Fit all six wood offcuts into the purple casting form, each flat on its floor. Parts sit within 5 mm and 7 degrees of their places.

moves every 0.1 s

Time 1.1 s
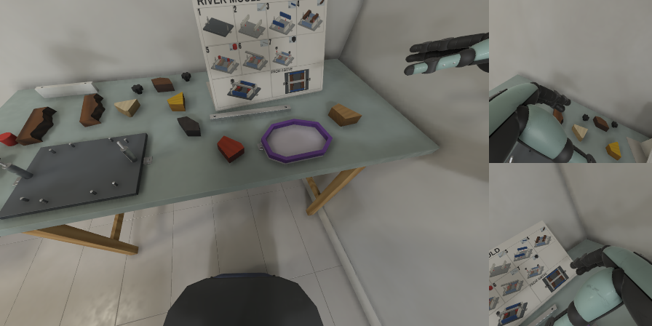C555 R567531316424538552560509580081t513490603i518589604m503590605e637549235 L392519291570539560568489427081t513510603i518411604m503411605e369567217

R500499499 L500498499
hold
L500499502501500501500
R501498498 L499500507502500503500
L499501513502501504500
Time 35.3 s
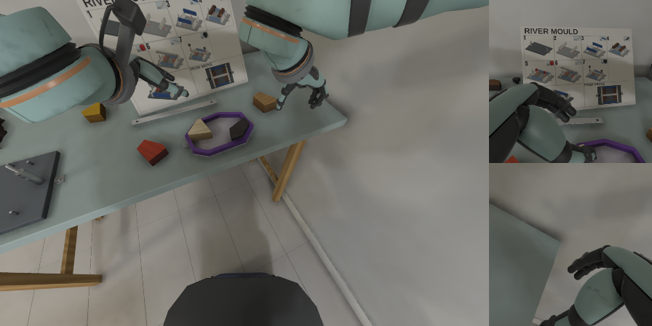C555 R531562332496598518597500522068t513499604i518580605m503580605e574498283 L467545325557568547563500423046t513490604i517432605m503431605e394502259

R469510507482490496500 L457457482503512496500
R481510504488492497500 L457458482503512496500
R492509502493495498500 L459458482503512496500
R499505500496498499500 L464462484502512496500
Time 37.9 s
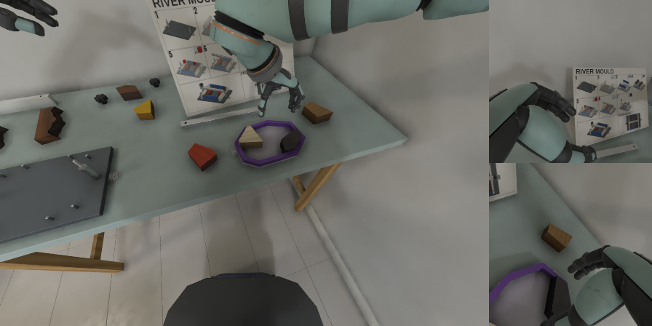C555 R523567334500600500595500532068t513499604i518580605m503580605e561502288 L440519314576557529536500407046t513490604i517432605m503431605e372524225

B525558550
B525558550
B525557549
B523553546
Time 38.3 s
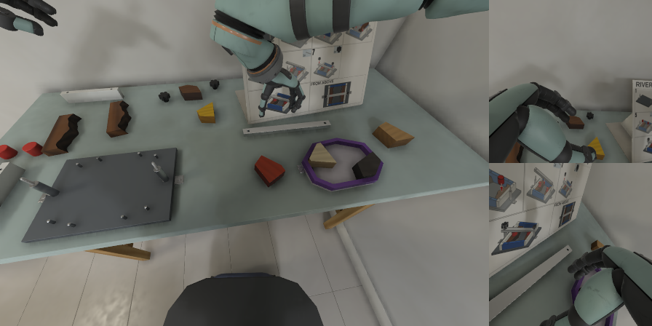C555 R523567334500600500595500532068t513499604i518580605m503580605e562502287 L440519314577557529536500407046t513490604i517432605m503431605e373524225

B521547541
B518539534
B514531527
B509521518
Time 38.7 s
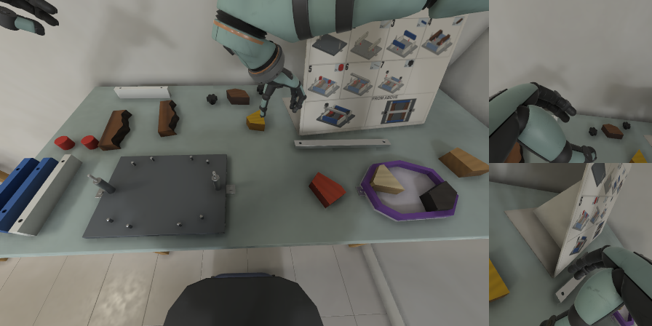C555 R524567333501600500595500532068t513499604i518580605m503580605e564501287 L441519314577557529536500407046t513490604i517432605m503431605e374524225

B505510509
hold
hold
hold
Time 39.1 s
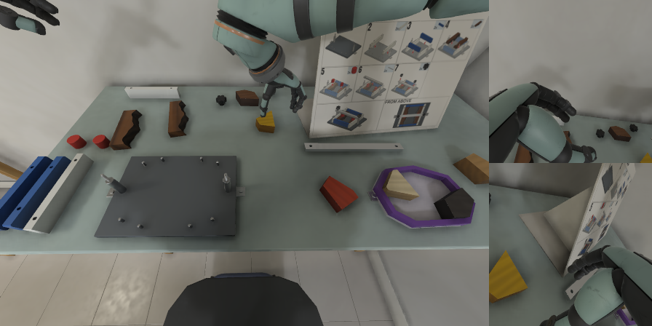C555 R524567334500600500595500532068t513499604i518580605m503580605e563502288 L441518314576558529536500407046t513490604i517432605m503431605e373524226

hold
hold
hold
hold
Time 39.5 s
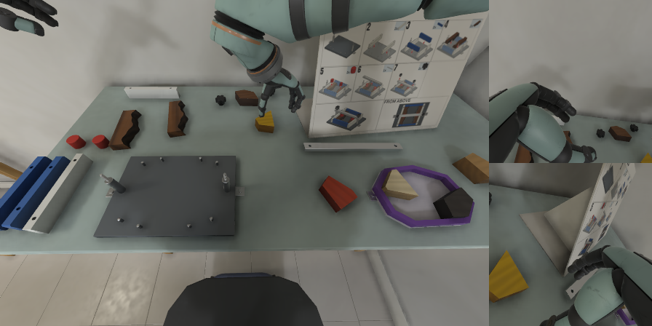C555 R524567334500600500595500532068t513499604i518580605m503580605e562502288 L440519314577557529536500407046t513490604i517432605m503431605e373524225

hold
hold
R501498500
R499496503
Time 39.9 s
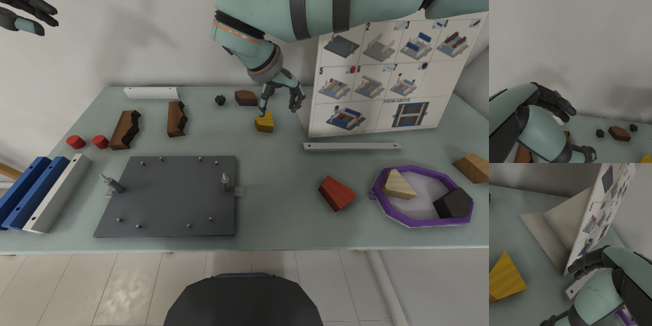C555 R524567334500600500595500532068t513499604i518580605m503580605e562502288 L440519314576557529536500407046t513490604i517432605m503431605e373524225

R497495508
R495504517
R493515524
R492521524
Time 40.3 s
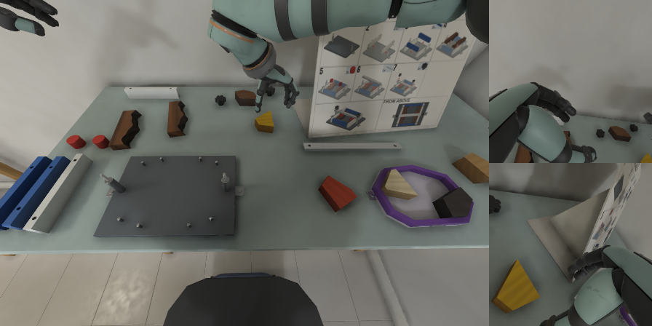C555 R521569342500600500595500532068t513499604i518580605m503580605e556506290 L440519314576557530536500407046t513490604i517432605m503431605e373524226

R493522521
R497518513
R499512505
R500505500
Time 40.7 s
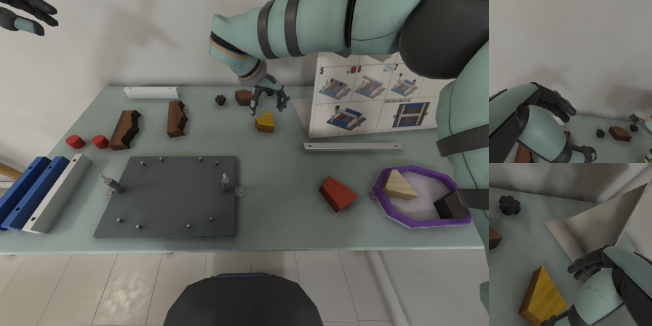C555 R519577348500600500595500532068t513499604i518580605m503580605e552513293 L440519314576557529536500407046t513490604i517432605m503431605e373524225

hold
hold
hold
R501502499
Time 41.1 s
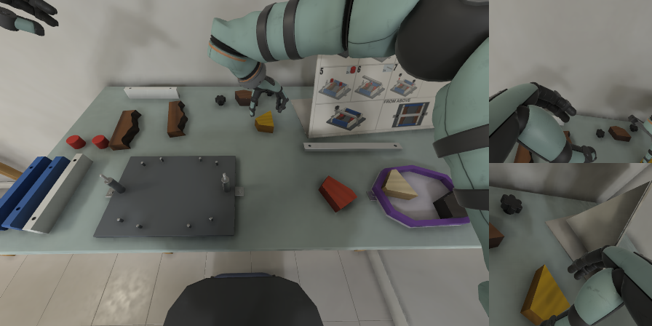C555 R519578348500600500595500532068t513499604i518580605m503580605e552514294 L440519314576557529536500407046t513490604i517432605m503431605e373524225

R502505499
R502508499
R501512499
R501513499
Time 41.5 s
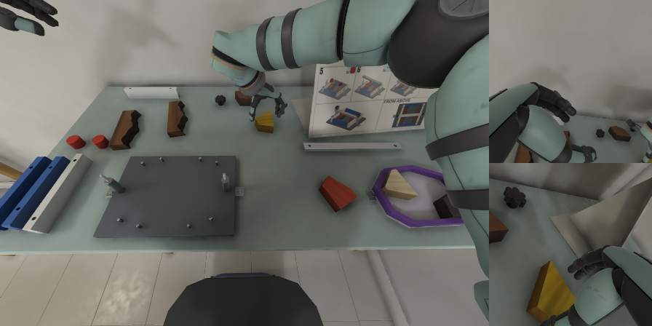C555 R519583348500600500595500532068t513499604i518580605m503580605e552516295 L440519314576557529536500407046t513490604i517432605m503431605e373524225

R501512499
R501509499
R501505499
hold
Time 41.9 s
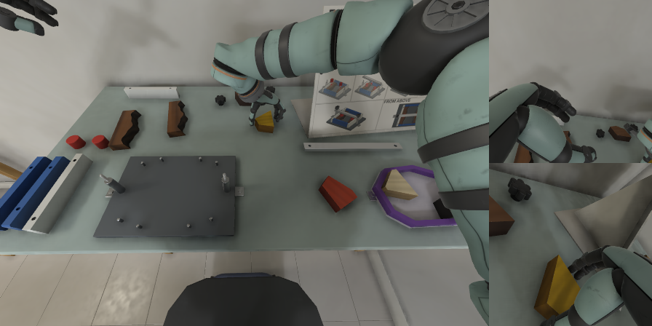C555 R519587348500600500595500532068t513499604i518580605m503580605e552519296 L440519314576557529536500407046t513490604i517432605m503431605e373524225

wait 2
Rt500506500i500495500m500494500
Rt500511500i500489500m500489500
Rt500512500i500488500m500488500
Rt500502500i500499500m500499500
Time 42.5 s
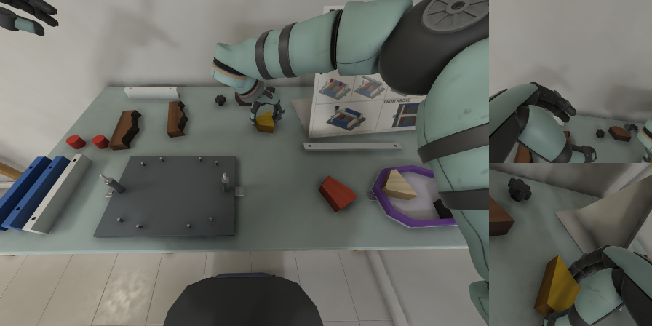C555 R519587348500600500595500532051t513508605i518571605m503571605e552519296 L440519314576557529536500407046t513490604i517432605m503431605e373524225

Rt500507500i500497500m500499500
Rt501513499i500492500m500498500
Rt501519498i500488499m500494499
Rt501516498i500488499
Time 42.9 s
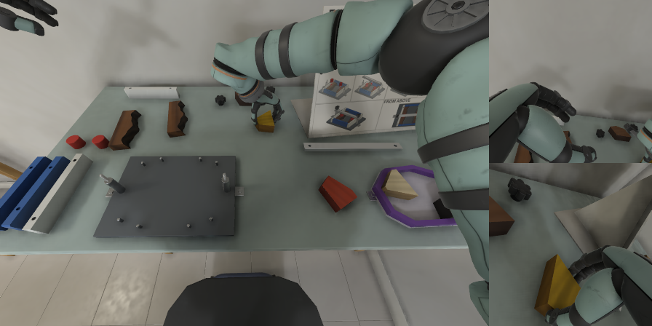C555 R519587348500600500595500532046t513511605i518571606m503569605e552519296 L440519314576557529536500407046t513490604i517432605m503431605e373524225

R501494498t501517497i500485498m500494499
R501486498m500494499
R503477495500503501500t502517497
R504469488500508501500t502518497
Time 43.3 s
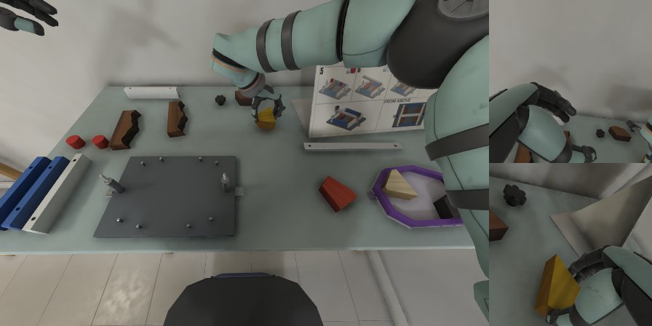C555 R519582347500600500595500530045t512511604i518570605m503567605e552515294 L440519314576557529536500407046t513490604i517432605m503431605e373524225

R506467479500516500500
R509471470500524500500
R512476465499530500500
R514480465499533500500
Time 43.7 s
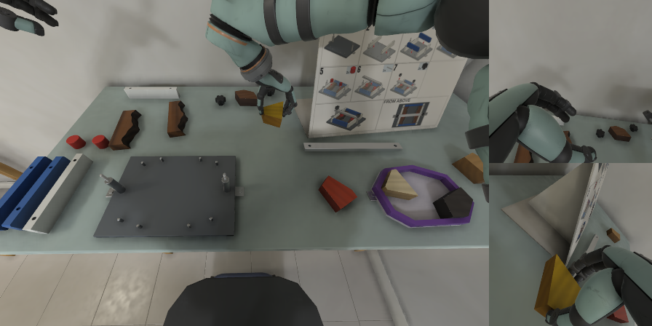C555 R522569336499600501600501497045t512511604i518570605m503567605e554506290 L440519314577557529536500407046t513490604i517432605m503431605e373524225

R516485467499533500500e514494498
R518489469499534500500e519498500
R520491473499534500500e523500500
R521493476499535499500e528505501
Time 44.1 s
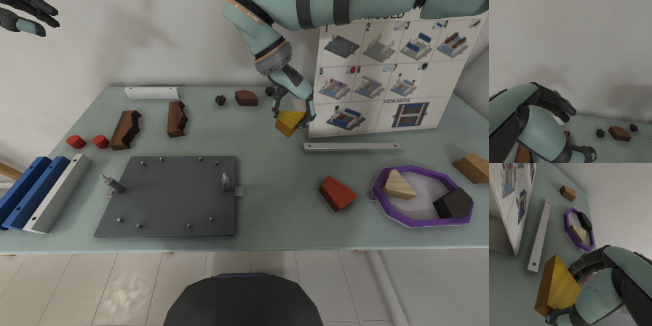C555 R530564323499600501586501449045t512511604i518570605m503567605e564504289 L440519314576557529536500407046t513490604i517432605m503431605e373524225

R522495481499535500500
R524497485499535500500
R526498489499535500500t503518497i499487498
R526499494499535500500
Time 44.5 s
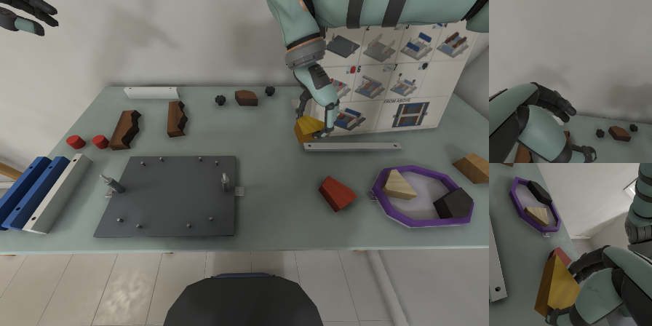C555 R539563317500600501548501412045t512511604i518570605m503567605e580508289 L440519314576557529536500407046t513490604i517432605m503431605e373524225

R527501499499535500500
R528502503499534500500
R528503507499534500500
R528504511499534500500
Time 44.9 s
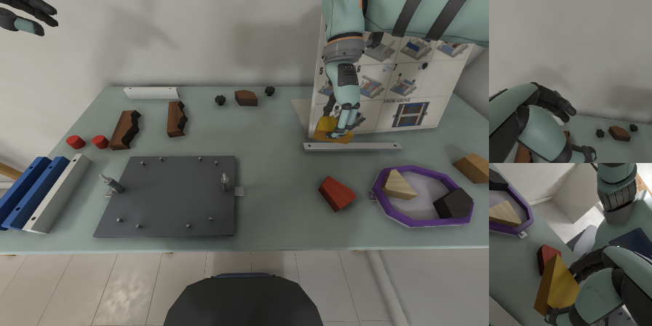C555 R551564318500600500496500400045t513511605i518570605m503567605e595516286 L440519314576557529536500407046t513490604i517432605m503431605e372524225

R528506514500534500500
R528507517500533500500
R527508519500533500500
R526509520500533499500
